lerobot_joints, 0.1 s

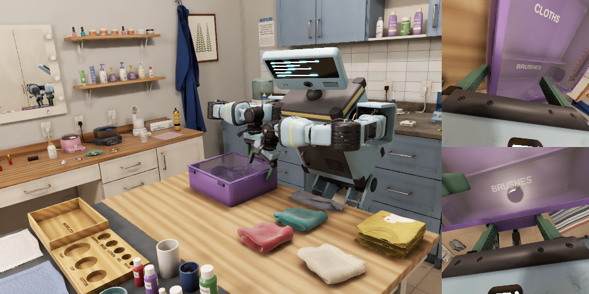R joints 128 52 -87 142 -80 91 -88, 324 -187 111, 0 1 -100, -3 -100 -1, 80. L joints 126 16 -93 109 94 -62 91, 414 -80 104, 0 -42 -91, -3 -91 42, 110. Torso joints 363. Base. Camera 1435 928 619, -60 -75 -27, -76 64 -7
{"right_j1.pos": 127.9, "right_j2.pos": 51.8, "right_j3.pos": -87.4, "right_j4.pos": 142.4, "right_j5.pos": -80.1, "right_j6.pos": 91.1, "right_j7.pos": -87.7, "right_grip.pos": 72, "left_j1.pos": 126.0, "left_j2.pos": 16.3, "left_j3.pos": -92.9, "left_j4.pos": 109.2, "left_j5.pos": 93.6, "left_j6.pos": -61.9, "left_j7.pos": 91.4, "left_grip.pos": 100, "t1.pos": 363.3, "forward.pos": 0.0, "left.pos": 0.0, "turn_left.pos": 0.0}

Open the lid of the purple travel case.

{"right_j1.pos": 128.0, "right_j2.pos": 50.9, "right_j3.pos": -87.5, "right_j4.pos": 142.2, "right_j5.pos": -80.4, "right_j6.pos": 91.4, "right_j7.pos": -87.9, "right_grip.pos": 63, "left_j1.pos": 125.7, "left_j2.pos": 16.9, "left_j3.pos": -92.6, "left_j4.pos": 109.7, "left_j5.pos": 93.6, "left_j6.pos": -61.3, "left_j7.pos": 91.6, "left_grip.pos": 100, "t1.pos": 363.4, "forward.pos": 0.0, "left.pos": 0.0, "turn_left.pos": 0.0}
